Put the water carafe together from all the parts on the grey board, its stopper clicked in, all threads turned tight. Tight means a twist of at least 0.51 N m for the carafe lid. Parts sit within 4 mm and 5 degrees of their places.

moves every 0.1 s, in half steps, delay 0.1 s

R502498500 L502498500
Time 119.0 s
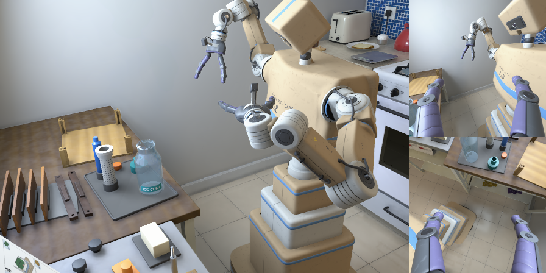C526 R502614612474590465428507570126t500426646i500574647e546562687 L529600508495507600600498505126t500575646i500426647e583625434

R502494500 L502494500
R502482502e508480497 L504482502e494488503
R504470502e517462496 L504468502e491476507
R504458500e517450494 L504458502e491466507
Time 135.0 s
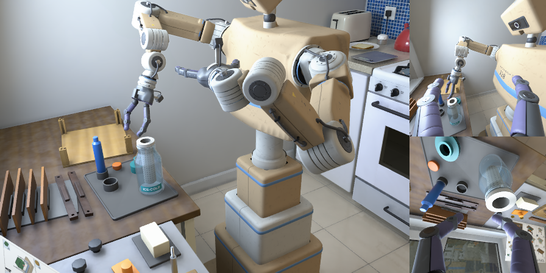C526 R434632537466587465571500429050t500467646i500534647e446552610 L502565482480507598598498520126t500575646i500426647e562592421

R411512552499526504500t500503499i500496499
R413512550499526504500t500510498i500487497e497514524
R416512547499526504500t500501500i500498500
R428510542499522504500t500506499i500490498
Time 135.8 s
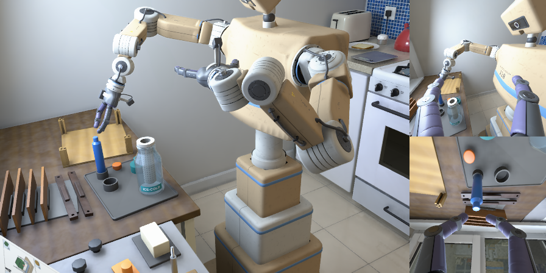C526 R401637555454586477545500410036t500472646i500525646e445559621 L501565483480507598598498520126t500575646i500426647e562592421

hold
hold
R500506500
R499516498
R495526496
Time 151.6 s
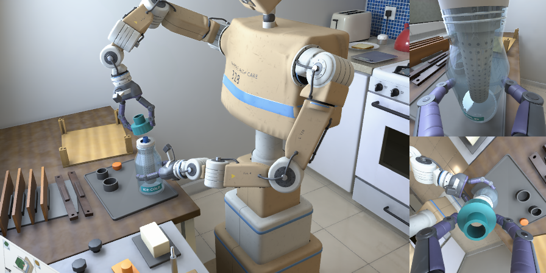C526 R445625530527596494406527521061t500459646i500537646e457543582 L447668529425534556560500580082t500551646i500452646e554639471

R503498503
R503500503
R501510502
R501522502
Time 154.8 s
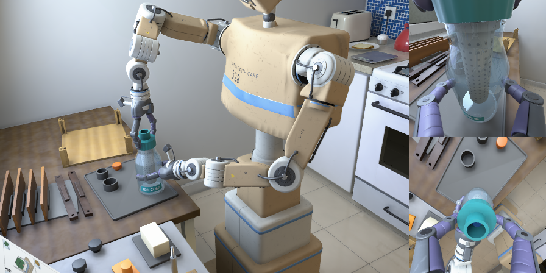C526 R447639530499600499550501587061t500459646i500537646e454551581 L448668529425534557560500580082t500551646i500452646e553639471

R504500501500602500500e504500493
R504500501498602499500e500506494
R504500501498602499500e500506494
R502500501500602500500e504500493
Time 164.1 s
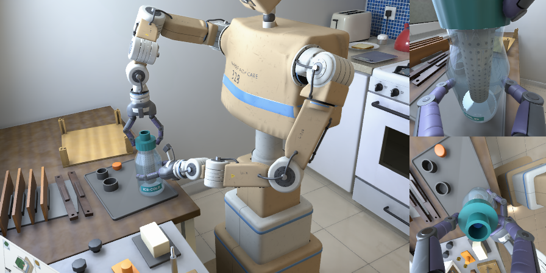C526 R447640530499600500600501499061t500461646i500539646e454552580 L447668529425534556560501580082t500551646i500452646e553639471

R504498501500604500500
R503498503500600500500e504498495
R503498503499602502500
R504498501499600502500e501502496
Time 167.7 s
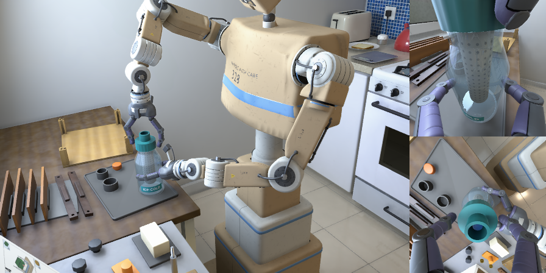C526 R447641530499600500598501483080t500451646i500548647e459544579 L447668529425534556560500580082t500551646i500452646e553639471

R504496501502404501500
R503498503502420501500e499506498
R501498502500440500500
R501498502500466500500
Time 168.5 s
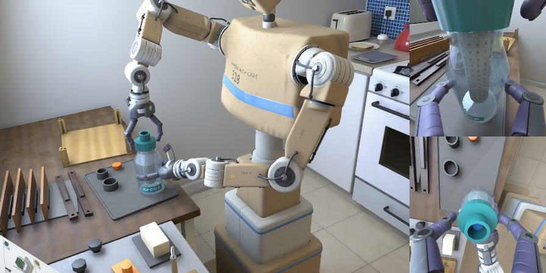C526 R447641530499600500578500563080t500451646i500548647e459544578 L447668529425534556560500580082t500551646i500452646e554639471

Rt500505500i500495500
Rt500505500i500495500
Ri500495500
Rt500499500i500495500
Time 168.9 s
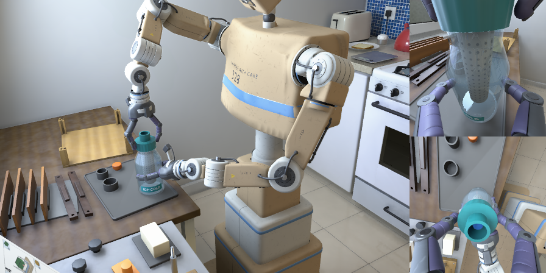C526 R447641530499600500578501562068t500457646i500542647e459544578 L447668529425534556560500580082t500551646i500452646e554639471

Rt500505500i500492500
Rt500519497i500473495
Rt500532492i500457486
Rt500535490i500452482
R504498501500504500500t500536489i500451480
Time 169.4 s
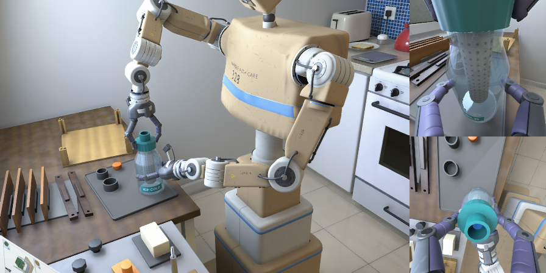C526 R447641530499600500578501562063t500460646i500539647e459544578 L447668529425534556560500580082t500551646i500452646e554639471

R504498501498522499500
R503498503498546499500
R501498502500574500500
R502498501500594500500
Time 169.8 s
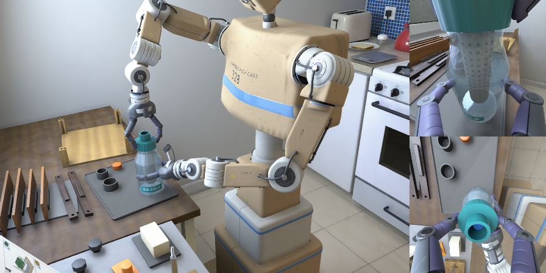C526 R447641530500600499588501547062t500461645i500539646e458545579 L448668529425534556560500580082t500551646i500452646e554639471

R502498501499600502500
R502498501500602500500
R504498501500606500500
R503498503500604500500
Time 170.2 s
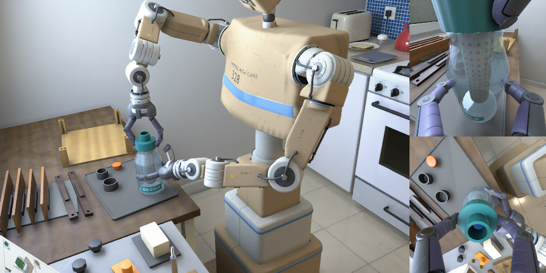C526 R447641530499600500599501486062t500461645i500539646e455550580 L447668529425534557560500580082t500551646i500452646e553639471

R502498501500602500500e497512497
R502498501500602500500e502502494
R504498501500592500500
R504498501500582500500e503500497
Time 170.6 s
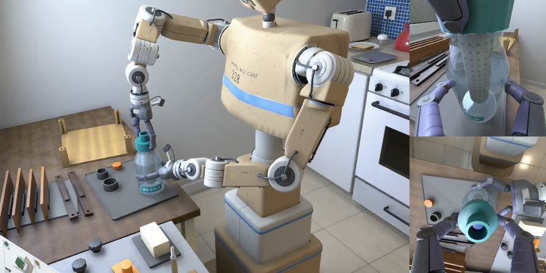C526 R447641530500600500553500415062t500461645i500539646e454552580 L447668529425534557560500580082t500551646i500452646e553639471

R501498502500570500500
R502498501500558500500
R502498501500546500500e501500496
R501498502500542500500
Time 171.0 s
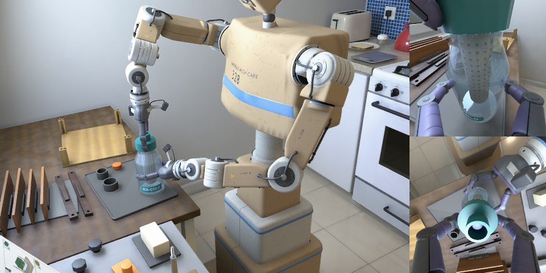C526 R447641530500600500503500400061t500461645i500539646e454553580 L448668529425534557561500579082t500551646i500452646e553639471

R501498502499534502500e503496497
R502498501500528500500
R502498501500520500500
R502498501
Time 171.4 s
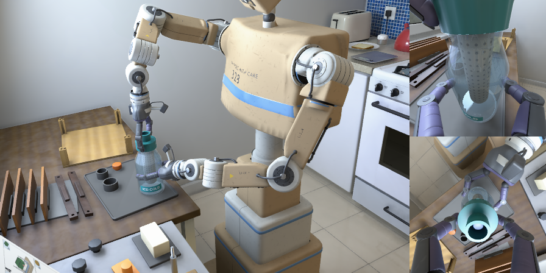C526 R447641530500600500482500402061t500461645i500539646e455552580 L448668529427534559563500578082t500551645i500452647e552638470

hold
hold
Rt500518497i500473494
Rt500499500i500499500
Rt500498500i500502500
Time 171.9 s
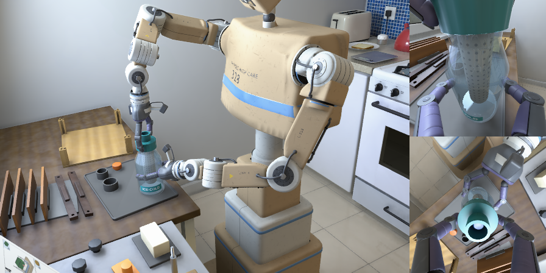C526 R447641530500600500480500402061t500461645i500539646e455552580 L448668529427534559563500578082t500551645i500452647e552638470

Rt500496500i500503500
Rt500491500i500507500 Lt500464494i500554484
Ri500508500
Rt500496500i500505500
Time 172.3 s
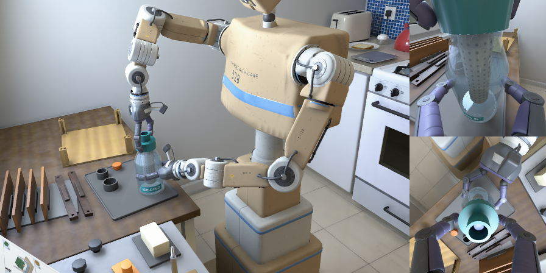C526 R447641530500600500477500403071t500456646i500544647e454552580 L447668529425534557561500580082t500551645i500451646e553639471

hold
R504490501
R504480501500498500500i500499500
R503458503499494502500
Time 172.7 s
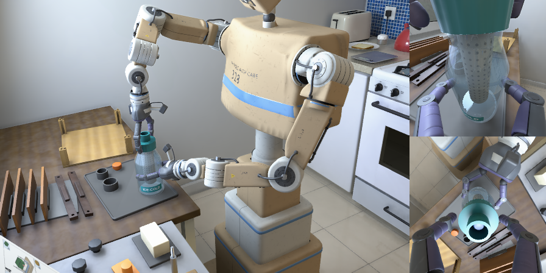C526 R447641530500600500477500403080t500451646i500548647e455552580 L447668529425534556560500580082t500551645i500452646e554639471

R503434503499492502500e517454507
R492428514496486505500t500511500i500489500e517442521
R474442534495478511500t500508501i500488500
R458474554494472515500t500502500i500496500
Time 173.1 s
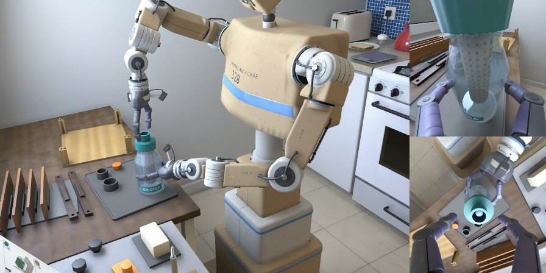C526 R446631530498600500481499402079t500452646i500547647e457543583 L447668529425534556560500580082t500551645i500452646e554639471

R447514564493470517500t500502500i500496500 L502496501
R447544562493470517500t500515498i500479496
R453566557493472517500t500504500i500498500
R459574551495474517500e474538549
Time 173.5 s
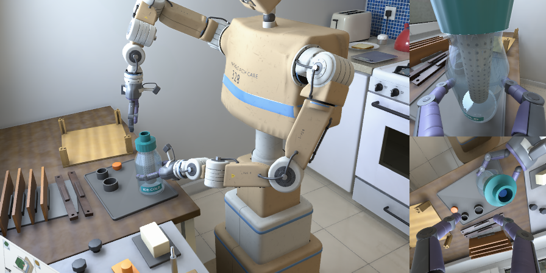C526 R435631543487599492506493400053t500463646i500533646e452542599 L448668529425534556560500580082t500551645i500452646e554639471

R462576547497474518500e477544543
R462578545497474518500e473566551
R464580548497474518500e473586559
R462578547496474520500e483578562
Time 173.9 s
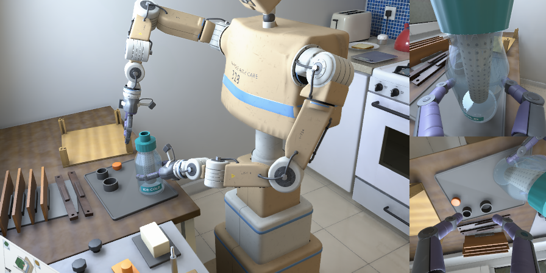C526 R425648553477596485527492404057t500463646i500536647e446553610 L448668529425534556560500580082t500551645i500452646e554639471

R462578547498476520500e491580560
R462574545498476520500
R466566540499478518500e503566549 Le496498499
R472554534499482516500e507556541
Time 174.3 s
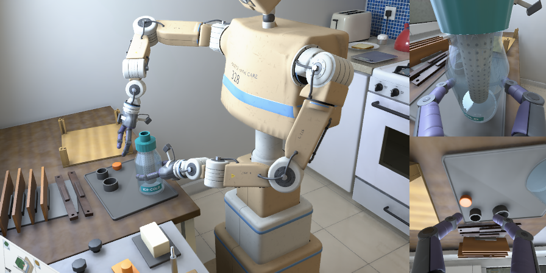C526 R416665563467592479546495411058t500463646i500537647e444569623 L448668529425534556560500580082t500551645i500452646e554639471

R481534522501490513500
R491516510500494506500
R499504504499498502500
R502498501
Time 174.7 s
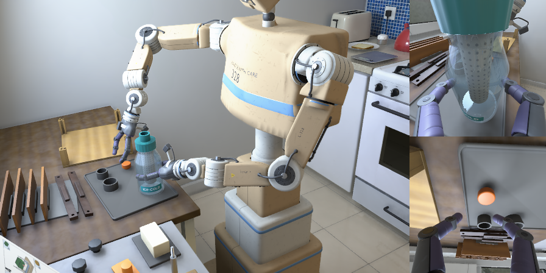C526 R411675569462589476554500416058t500463646i500537647e445577629 L447668529425534556560500580082t500551645i500452646e554639471

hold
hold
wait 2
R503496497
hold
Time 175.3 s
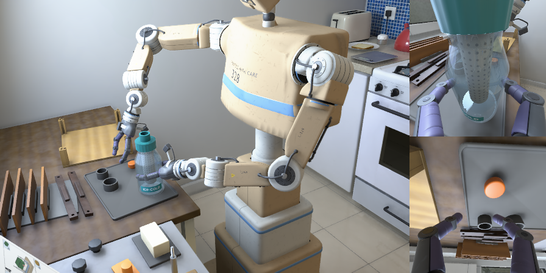C526 R411675569462589475554500416058t500463646i500537647e445577630 L448668529425534556560500580082t500551645i500452646e554639471

hold
hold
R512494501
R524492503500498500500
R545492504500496500500
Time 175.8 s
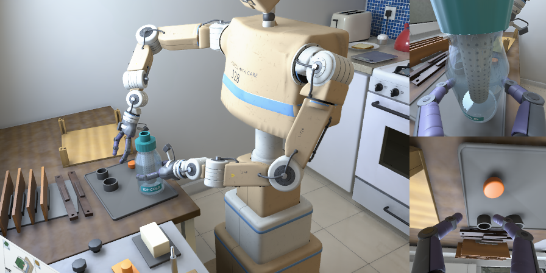C526 R411675569462589475554500416058t500463646i500537647e445577630 L448668529425534556560500580082t500551645i500452646e554639471

R561494505500494500500
R559504504500494500500
R545516502500496500500e504524509
R521528498e502532501
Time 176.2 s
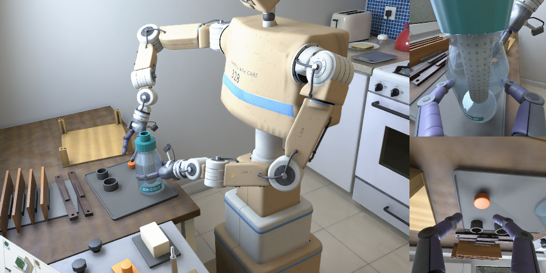C526 R422675570463589474557500418058t500463646i500537647e446578633 L448668529425534556560501580082t500551645i500452646e554639471

R504532495t500505500i500495500
R497526495
R497518495t500505500i500495500
R501510498t500503499i500494499
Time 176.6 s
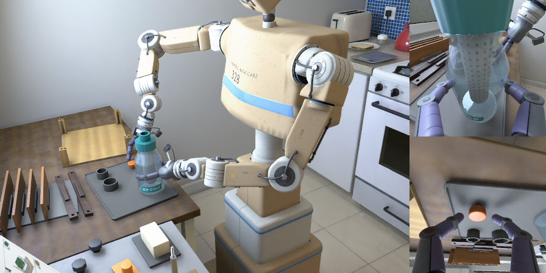C526 R424681569463589474558500418051t500466646i500534647e446584632 L447668529425534556560500580082t500551645i500452646e554639471

Rt500511498i500483496
Rt500504500i500494499
Rt500503501i500498501
Rt500503500i500496500
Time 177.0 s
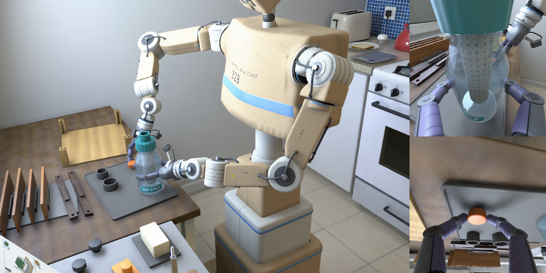C526 R424683569463589474558500418033t500474645i500523645e446585632 L448668529425534556560501580082t500551645i500452646e554639471

Rt500517495i500476492
Rt500528488i500461480
Rt500531485i500458476
Rt500532485i500458476
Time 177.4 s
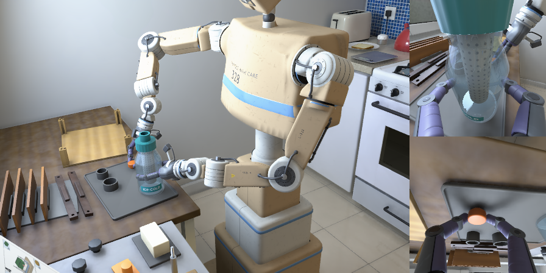C526 R424683569463589474558500418028t500476645i500521645e446585632 L448668529425534556560500580082t500551645i500452646e554639471

Rt500531485
Ri500457475
hold
R502494499
R502484499
R502468499502498501500
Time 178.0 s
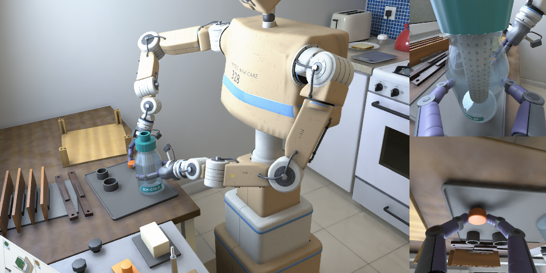C526 R424682569463589474558500418027t500477645i500521645e446585632 L448668529425534556560500580082t500551645i500452646e554639471

R506442493500496500500
R510418486500496500500
R517404478502494501500e493440488
R522400467502494501500
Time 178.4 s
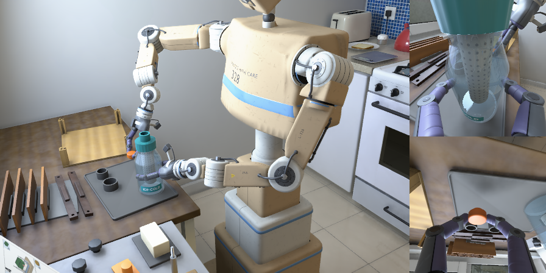C526 R425671568464589473560500420027t500477645i500521645e446578634 L448668529425534556560501580082t500551645i500452646e554639471

R523402463500494500500
R524398459500494500500
R525400461502494499500
R526400460502494499500e507430462
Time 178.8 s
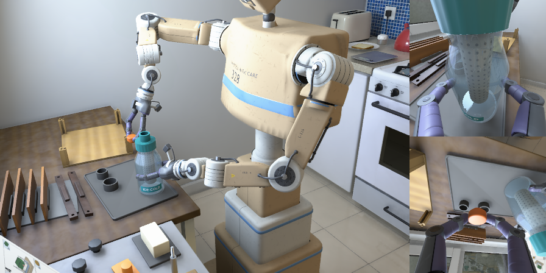C526 R429650560465589471564500423027t500477645i500521645e445565629 L448668529425534556560500580082t500551645i500452646e554639471

R529402456500494500500e511430462
R533408451500494500500
R539428436500492500500
R547450422500492500500
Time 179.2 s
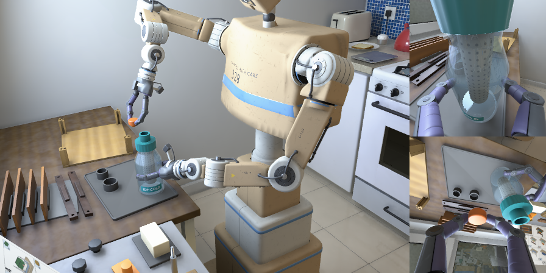C526 R436627549466589469568500426027t500477645i500521645e447550621 L448668529425534556560501580082t500551645i500451646e554639471

R550474419500494500500
R548492424500494500500
R536500446e511494439
R524500465500498500500e511492460
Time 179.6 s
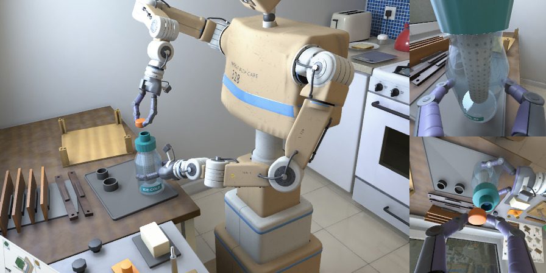C526 R446623533468589468571500430027t500477645i500521645e450544603 L448668529425534556560500580082t500551645i500452646e554639471

R513498485e502500486
Re499504498
hold
hold
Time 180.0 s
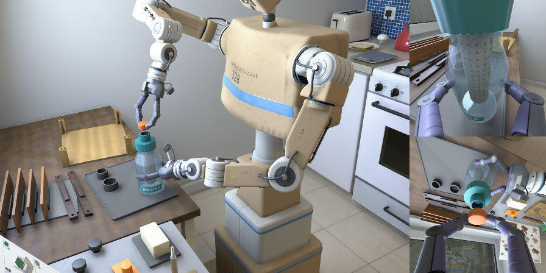C526 R447624530468589468571501430027t500477645i500521645e451543598 L448668529425534556560500580082t500551645i500452646e554639471

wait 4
R504498501
hold
R502498501
hold
R502502501
R502512501498500499500
R502520501
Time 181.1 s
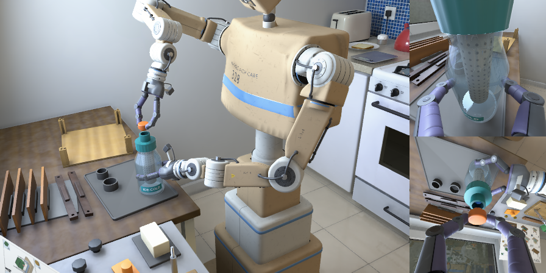C526 R447624530468589468571500430027t500477645i500521645e451544598 L448668529425534556560500580082t500551645i500452646e554639471

R502522501
R502520501
R502520501
R504520501
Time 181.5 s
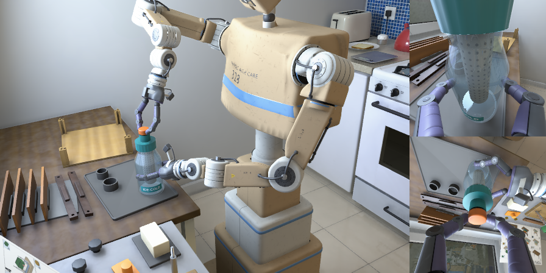C526 R447629530468589467571500430027t500477645i500521645e450547597 L448668529425534556560500580082t500551645i500452646e554639471

R504526501
R502528501
hold
R501520502
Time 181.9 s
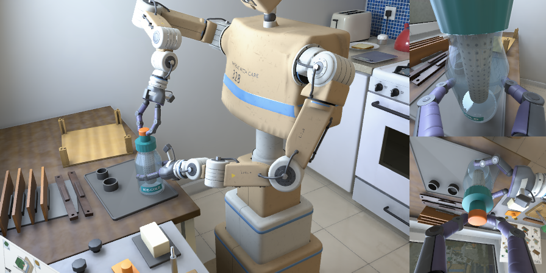C526 R447630529467588466571500430027t500477644i500521644e449548597 L448668529425534556560501580082t500550645i500451646e553639471

R501512502
R501502502
R501494502
R502492501
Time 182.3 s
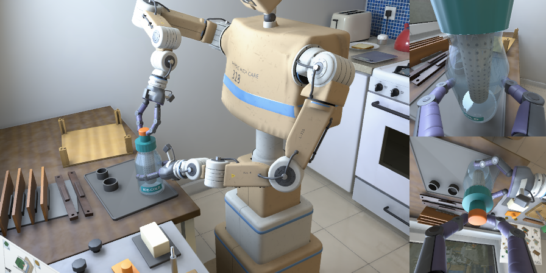C526 R447630530468589467571500430027t500477644i500521645e450548597 L448668529425534556560500580082t500551645i500452646e553639471

hold
hold
R504496501 Lt500472497i500542491
R504498501t500524491i500466484 Lt500490500i500515499
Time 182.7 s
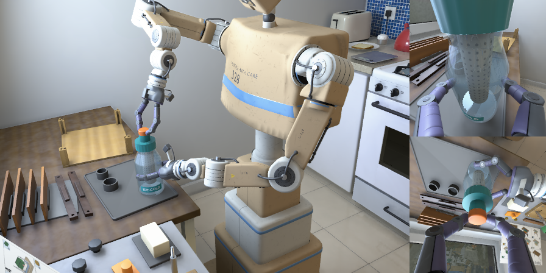C526 R447629530469589467571499430027t500477644i500521645e450548597 L447668529425534556560500580082t500551645i500451646e554639471

Rt500508497i500487496 Lt500501500i500499500
Rt500499500i500501500 Lt500503500i500497500
Rt500497500i500503500 Lt500504500i500496500
Rt500496500i500504500 Lt500511500i500488500
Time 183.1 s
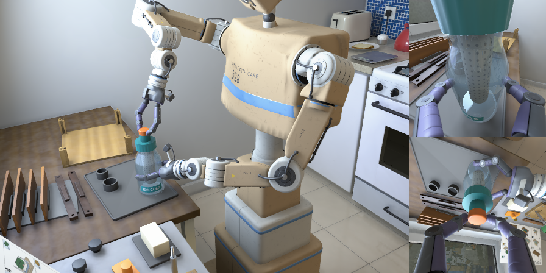C526 R447629530468589467571500430031t500475645i500523646e450548597 L448668529425534556560500580089t500554645i500449646e554639471

R502500501t500493501i500509501 Lt500509500i500490500
Lt500504500i500494500
Li500499500
hold
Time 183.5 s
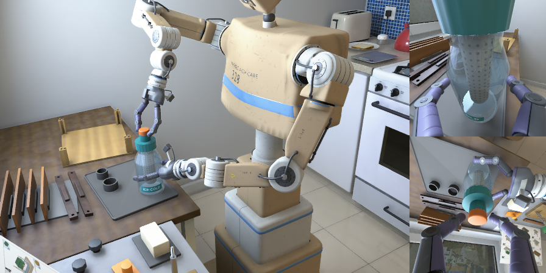C526 R447630530468589467571500430046t500468646i500531646e450548597 L448668529425534556560500580107t500562645i500439647e554639471

hold
R502494501t500496500i500504500 L504498499t500505501i500495500
R502486501 L512494493
R504474501 L525488484t500504500i500496500
R509452505i500502500 L545478467
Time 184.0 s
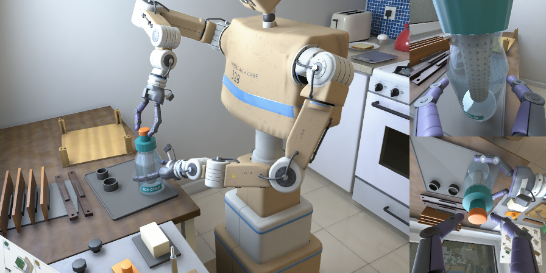C526 R447629530468589467571500430052t500465646i500534646e450547598 L449667528425534556560500580114t500566646i500435647e555639470

R512434510t500494500i500506500e517454519 L563470453
R517426515t500487500i500513500e528438525 L572466450
R520430518e530440527 L570468451
R517448515 L552474463
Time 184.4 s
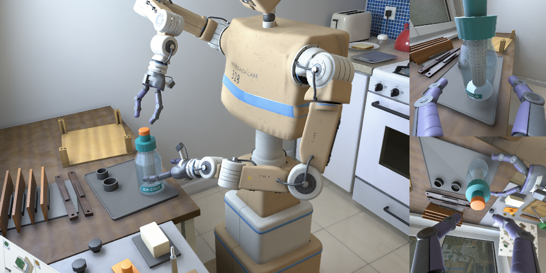C526 R448618531468589467571500430061t500461646i500538646e454537602 L458663520424534556560500580117t500567646i500434647e567640461

R510468509 L531484478
R503484505 L513492489
hold
hold
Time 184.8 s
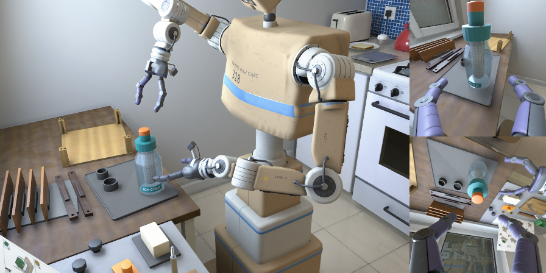C526 R451609534468589467571500430080t500451646i500548646e457532605 L468658513425534556560500580117t500567646i500434647e574639455

hold
hold
hold
hold
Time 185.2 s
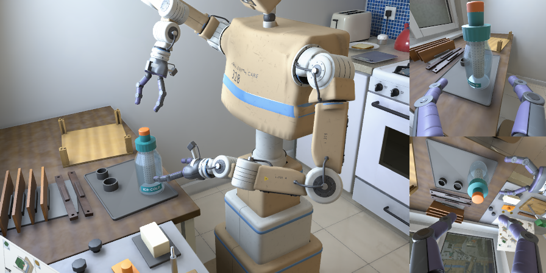C526 R451608534468589467571500430080t500451646i500548646e457532605 L468658513425534556560500580117t500567646i500434647e574639455

hold
L501498502
hold
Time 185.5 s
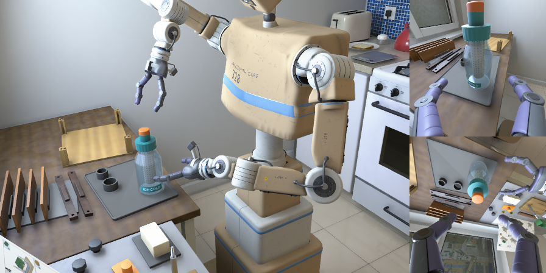C526 R451608534468589467571500430080t500451646i500548646e457532605 L468658513425534556560500580117t500567646i500434647e574639455

hold
L502498501
done
